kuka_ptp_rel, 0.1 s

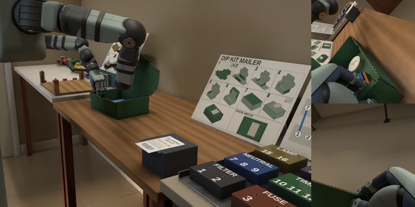R joints 81 42 42 106 -77 7 -96, 517 -65 1065, 57 78 -25, 38 1 92, 0, tips 15 34 104, 18 43 106, 4 42 104, -11 39 103. L joints 56 47 110 104 57 -2 -130, 414 95 864, 0 -6 -100, -5 100 -6, 5, tips 13 -30 104, 18 -48 105, 4 -49 105, -11 -49 103. Torso joints 785. Base. Camera -253 -1259 1198, 58 78 -25, 80 -60 0

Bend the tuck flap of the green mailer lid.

R: PTP_REL {A1 -2.96, A2 -0.42, A3 2.82, A4 -2.89, A5 1.13, A6 -1.40, A7 0.76}
R: GRIP(0.3)
R: SET_index({index_x -0.1, index_y 0.6, index_z 1.6})
R: SET_ring({ring_x 0.3, ring_y -1.2, ring_z -0.8})
L: PTP_REL {A1 0.04, A2 0.00, A3 0.02, A4 0.02, A5 0.04, A6 -0.02, A7 0.05}
L: GRIP(0.0)
L: SET_thumb({thumb_x 0.0, thumb_y 1.9, thumb_z 0.0})
